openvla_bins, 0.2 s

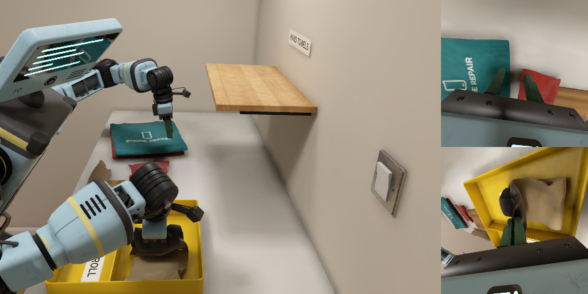R -146 191 910, -11 56 82, 6 83 -56, 3. L -187 -54 1477, 11 90 42, 10 41 -91, 40. Base. Camera 661, 5 -92 -40

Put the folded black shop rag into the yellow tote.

128 121 128 113 129 126 11 128 128 128 128 128 128 93 128 128 128
